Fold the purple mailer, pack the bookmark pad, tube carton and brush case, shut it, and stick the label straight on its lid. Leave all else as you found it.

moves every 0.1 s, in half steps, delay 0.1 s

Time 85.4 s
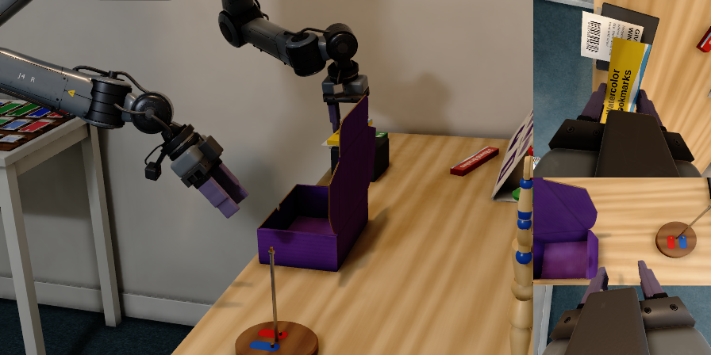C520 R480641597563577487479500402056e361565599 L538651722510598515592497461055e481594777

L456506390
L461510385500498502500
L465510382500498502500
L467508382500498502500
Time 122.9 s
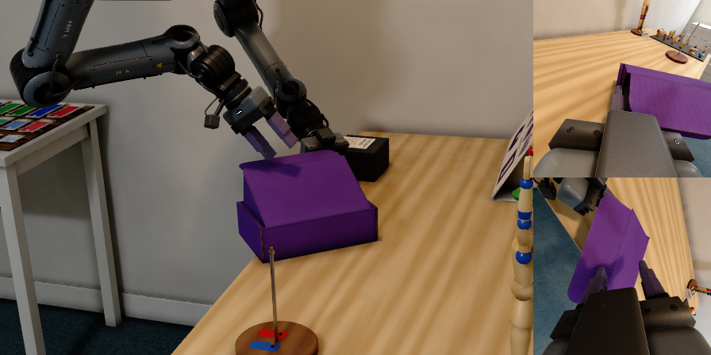C520 R500639662559580491566445448058e389590644 L531660673536530411407500463002e476589784

R499492494498492498500 L474500516506464501500
R497492494500492498500 L470500517507462503500
R495494493500490500500 L470498513505460505500
R494496491500488500500 L469498511505458505500
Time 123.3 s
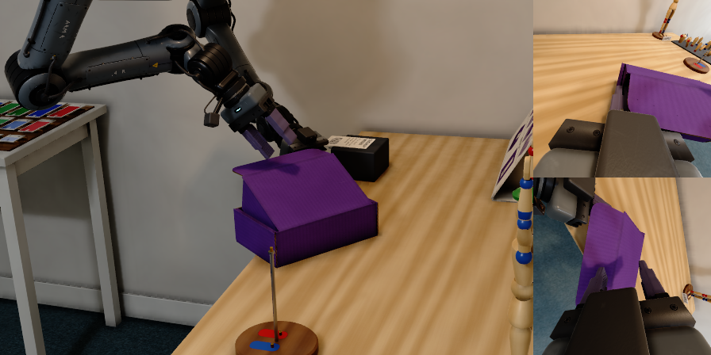C520 R499637661560579494568444453058e388590641 L526659676557532424420500440002e459589782

R496498490500486498500 L467498509507458505500
R496498490500484498500 L466498503505460505500
R494498491500484500500 L468498501505462505500
R494496491500486498500 L470498501505466505500
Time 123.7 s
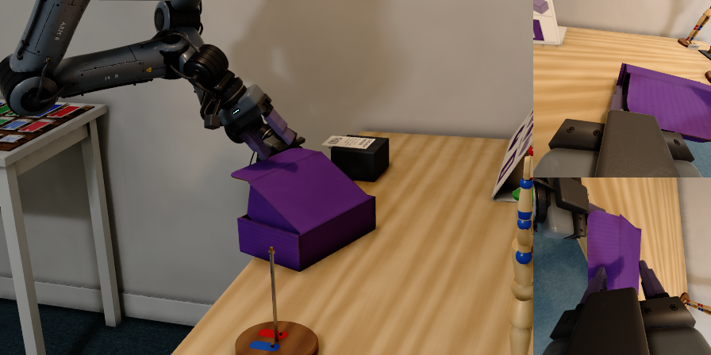C520 R499637659561579501573444461058e386591633 L519658677575536445441499419002e441589772

R497498492500486498500 L474498500505470505500
R497498492500486498500 L477500498503474506500
R496498490500488498500 L481500497503478504500
R497498494500492500500 L488500500503486504500
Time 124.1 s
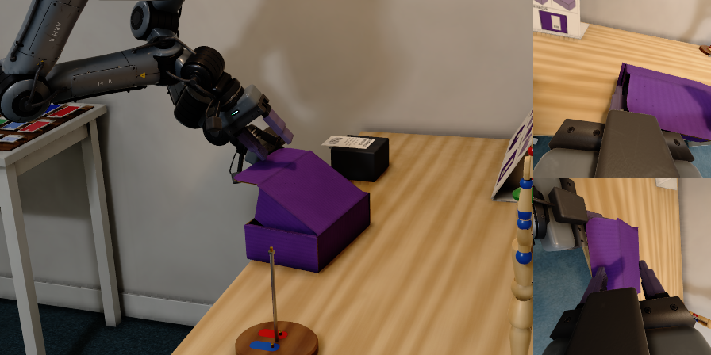C520 R498636657562578507576443469058e384591624 L514657676584539462459499409002e429587760

hold
hold
L500504502
hold
